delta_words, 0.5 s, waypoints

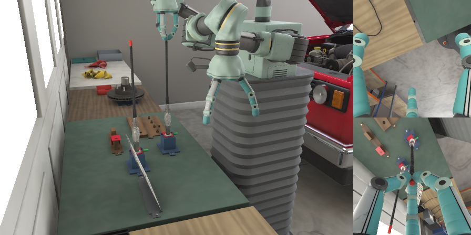R -41 129 1243, 0 100 0, 70 0 -72, 4, tips 0 -10 146, 9 4 146, -9 6 147. L 125 272 774, 0 100 0, -36 0 93, 142, tips 0 82 147, 71 -41 147, -71 -41 147. Base. Camera 617, 0 35 94, 100 0 0

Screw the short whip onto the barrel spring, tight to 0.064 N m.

R up 1 cw 23 close 1t500515492i479493487m518485486 L right 0 B500500500
